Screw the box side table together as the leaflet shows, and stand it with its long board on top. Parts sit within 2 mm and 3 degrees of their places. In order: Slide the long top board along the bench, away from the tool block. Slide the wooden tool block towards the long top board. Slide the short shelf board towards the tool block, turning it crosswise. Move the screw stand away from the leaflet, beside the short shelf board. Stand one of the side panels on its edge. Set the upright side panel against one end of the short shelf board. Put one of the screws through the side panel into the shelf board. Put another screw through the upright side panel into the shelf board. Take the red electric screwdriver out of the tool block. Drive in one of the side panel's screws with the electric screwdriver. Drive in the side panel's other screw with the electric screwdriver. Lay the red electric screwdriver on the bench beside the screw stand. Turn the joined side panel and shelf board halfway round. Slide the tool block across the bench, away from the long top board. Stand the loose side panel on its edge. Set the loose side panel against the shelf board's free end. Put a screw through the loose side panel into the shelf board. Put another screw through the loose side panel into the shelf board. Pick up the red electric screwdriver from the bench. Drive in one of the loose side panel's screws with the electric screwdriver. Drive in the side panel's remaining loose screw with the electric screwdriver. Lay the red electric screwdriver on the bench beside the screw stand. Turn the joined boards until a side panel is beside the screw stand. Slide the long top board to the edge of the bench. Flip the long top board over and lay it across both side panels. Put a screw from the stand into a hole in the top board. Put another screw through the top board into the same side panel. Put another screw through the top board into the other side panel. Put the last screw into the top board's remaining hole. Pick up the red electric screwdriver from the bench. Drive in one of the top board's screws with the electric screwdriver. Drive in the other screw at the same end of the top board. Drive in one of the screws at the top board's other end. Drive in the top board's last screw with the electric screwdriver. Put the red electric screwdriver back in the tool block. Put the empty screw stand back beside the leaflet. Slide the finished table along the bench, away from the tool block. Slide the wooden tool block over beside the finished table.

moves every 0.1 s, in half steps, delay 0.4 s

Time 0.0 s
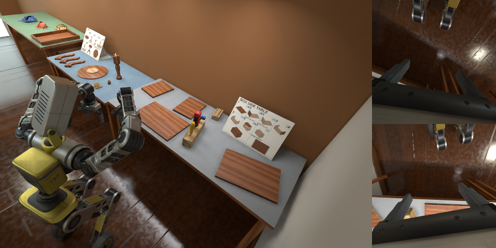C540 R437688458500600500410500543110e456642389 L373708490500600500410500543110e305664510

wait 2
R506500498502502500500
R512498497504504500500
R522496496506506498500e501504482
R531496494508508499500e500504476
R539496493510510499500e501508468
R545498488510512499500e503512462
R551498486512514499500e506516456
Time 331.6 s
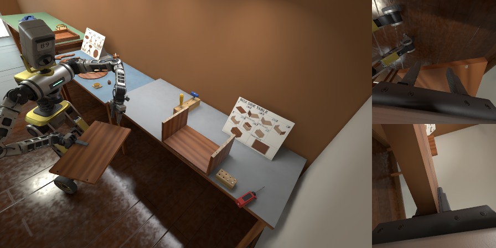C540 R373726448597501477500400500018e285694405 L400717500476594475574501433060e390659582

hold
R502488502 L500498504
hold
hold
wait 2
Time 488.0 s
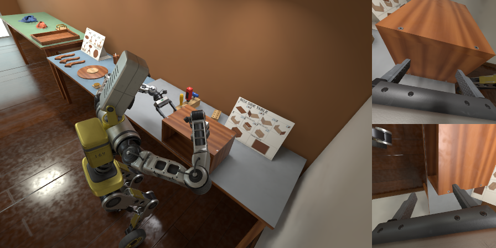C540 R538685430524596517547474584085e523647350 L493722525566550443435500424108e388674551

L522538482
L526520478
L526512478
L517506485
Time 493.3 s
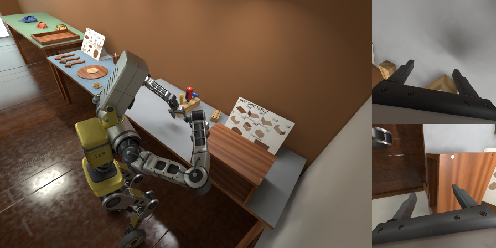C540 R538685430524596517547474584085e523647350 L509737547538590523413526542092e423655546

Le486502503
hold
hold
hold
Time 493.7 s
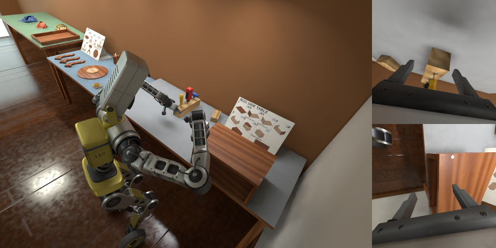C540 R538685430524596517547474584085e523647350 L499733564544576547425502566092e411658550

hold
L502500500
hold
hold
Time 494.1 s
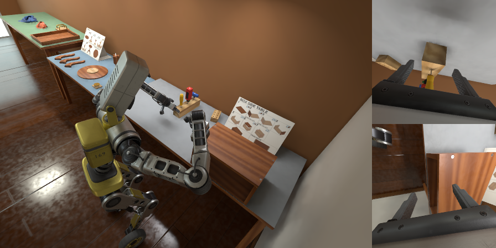C540 R538685430524596517547474584085e523647350 L498732564545575548426500567092e411658550

hold
L511518513
L522536524
L528544528
L526542528
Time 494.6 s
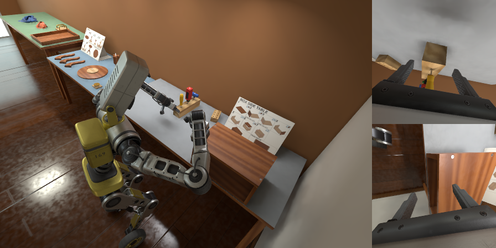C540 R538685430524596517547474584085e523647350 L499732564545575548426501567092e411658550

L526542526
L526540526502500500496
L522536524
L518530522500502500500
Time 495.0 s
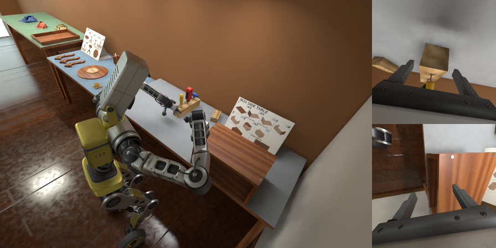C540 R538685430524596517547474584085e523647350 L504741570544575548426500567092e418662549

L511518513
hold
hold
L500498500500500500484
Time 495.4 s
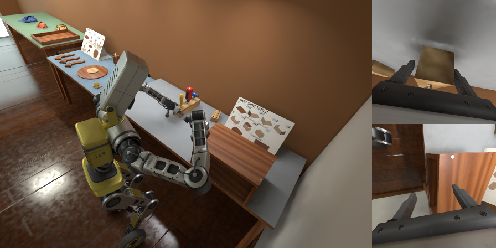C540 R538685430524596517547474584085e523647350 L509749575544575549426500568088e424668547

hold
L500500500
hold
L500500498500500500460
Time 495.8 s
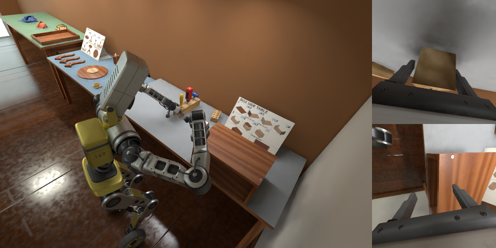C540 R538685430524596517547474584085e523647350 L509749576545575548427500568073e424668547

L500500500500500500460
L500500498500500500490
L500500498500500500490
L500500498500500500490
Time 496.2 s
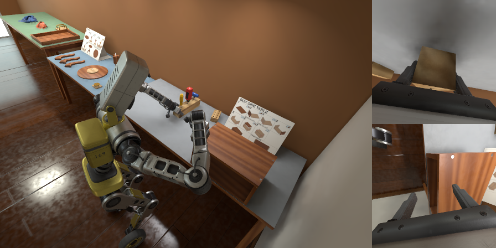C540 R538685430524596517547474584085e523647350 L509749576545575548426500568070e424668547

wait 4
L503500486500498500500
L506500474
L510500457500498500500
L513500445500498500500
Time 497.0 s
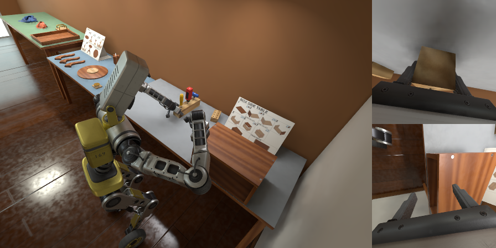C540 R538685430524596517547474584085e523647350 L509749576544575549426500568070e425668547

L515500433500498500500
L518500429500498500500
L518500427500498500500
L518500427500498500500
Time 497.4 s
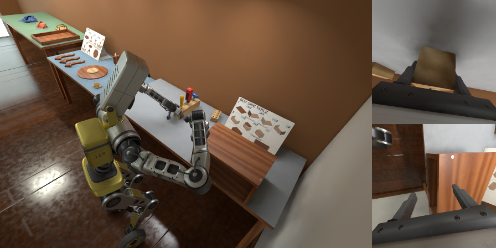C540 R538685430524596517547474584085e523647350 L510749569542575551423500564070e427669546

L518500425500498500500
L518500425500498500500
L518500427500498500500
L518500427500498500500
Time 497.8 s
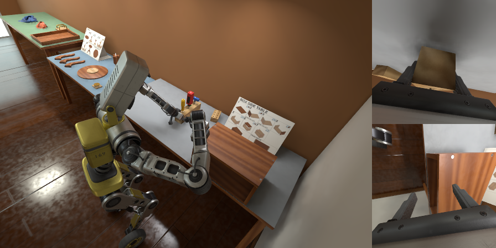C540 R538685430524596517547474584085e523647350 L514749555540575553420500561070e433670543

L516500425500498500500
L516500425500498500500
L518500427500498500500
L518500427500498500500e541504463
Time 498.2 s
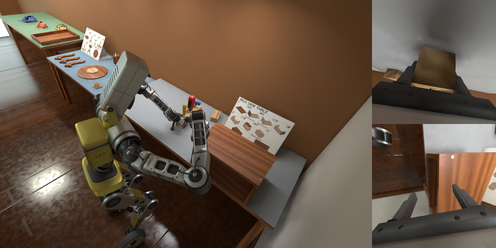C540 R538685430524596517547474584085e523647350 L517749540537575554418500557070e440671538

L518500427500498500500
L518500427500498500500
L518500427500496500500
L516500425500496500500
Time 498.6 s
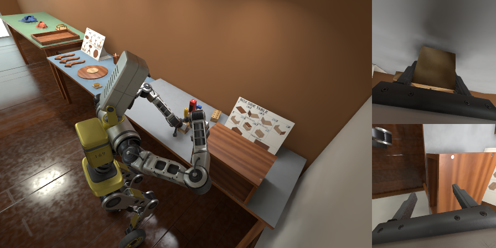C540 R538685430524596517547474584085e523647350 L520749526535575556415500553070e449673531

L516500425500498500500
L516500427500498500500
L515500435500498500500
L513500443500498500500
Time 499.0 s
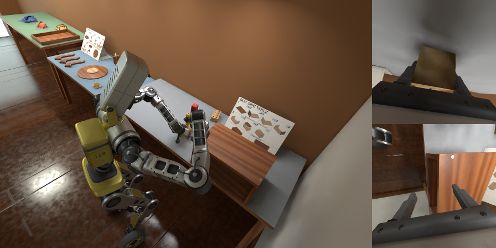C540 R538685430524596517547474584085e523647350 L523749513532575558413500549070e455675524

L512500455
L509500467
L504500480500502500500
L501500490500502500522
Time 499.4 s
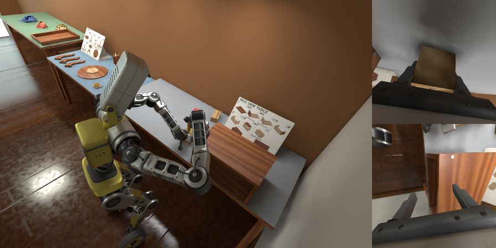C540 R538685430524596517547474584085e523647350 L526749499530575559411500545070e462678511

hold
hold
hold
hold
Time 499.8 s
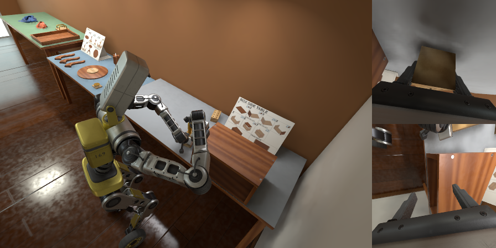C540 R538685430524596517547474584085e523647350 L527749494529575559410500545078e464679508

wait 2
R494484471 L491476481
R486468445 L483452462
R482460430 L478440452
R481462432 L475442460
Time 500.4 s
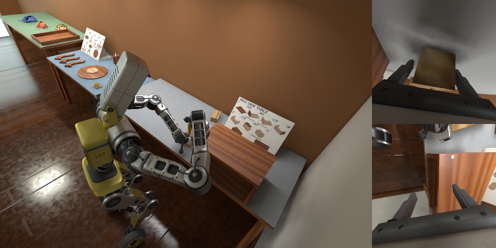C540 R538685430524596517547474584085e523647350 L527749494530575559411500545092e464679508

R483462432 L464446477500504500500
R483464436 L450450498500508500500
R489478461 L438452523500514500500
L431456538500516500500
